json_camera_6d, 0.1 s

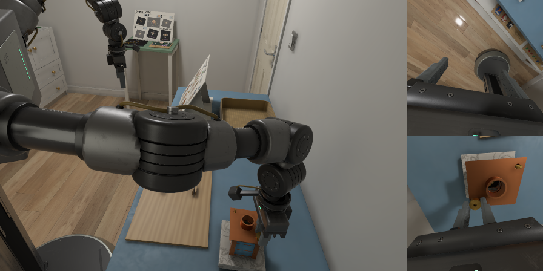R 145 250 616, -6 83 56, -5 -56 82, 24. L -370 -248 1103, -7 83 56, 40 54 -75, 110. Base. Camera 667, 7 -83 -56
{"right": {"position": [0.145, 0.250, 0.616], "rotation": [-0.997, -0.021, -0.079, -0.053, -0.564, 0.824], "gripper": 0.024}, "left": {"position": [-0.370, -0.248, 1.103], "rotation": [0.915, -0.171, 0.365, 0.397, 0.536, -0.745], "gripper": 0.110}, "base": [0.000, 0.000, 0.000]}

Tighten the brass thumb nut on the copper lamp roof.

{"right": {"position": [0.144, 0.250, 0.615], "rotation": [-0.934, -0.247, 0.258, 0.352, -0.508, 0.786], "gripper": 0.016}, "left": {"position": [-0.370, -0.249, 1.102], "rotation": [0.915, -0.172, 0.364, 0.397, 0.536, -0.745], "gripper": 0.110}, "base": [0.000, 0.000, 0.000]}
